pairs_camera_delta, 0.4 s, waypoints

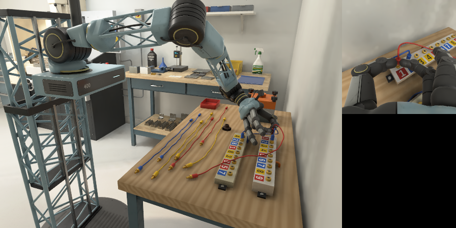R 419 69 954, 49 70 -52, -83 21 -51, 4, tips 0 -17 159, 30 95 176, 0 11 162, -30 95 176. Base. Camera 1350, 0 -94 -35

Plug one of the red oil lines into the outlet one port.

position x=-1 y=-4 z=-2 rotation rx=+0.0 ry=+0.1 rz=-0.4 grip=-4 thumb thumb_x=+0 thumb_y=+19 thumb_z=-13 index index_x=+0 index_y=+0 index_z=+0 middle middle_x=+0 middle_y=-31 middle_z=-23 | base forward=+0 left=+0 turn_left=+0.0
